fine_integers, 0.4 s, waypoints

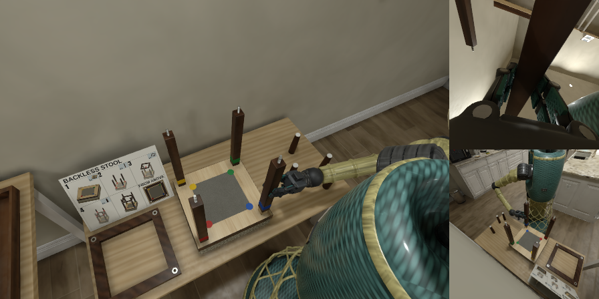R 367 -183 340, 49 80 34, -85 53 0, 38. Base. Camera 277 292 1181, 33 -50 -80, -83 -56 1
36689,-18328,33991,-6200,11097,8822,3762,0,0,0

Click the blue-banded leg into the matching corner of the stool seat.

36624,-18280,32791,-6195,11084,8824,0,10,-1,4
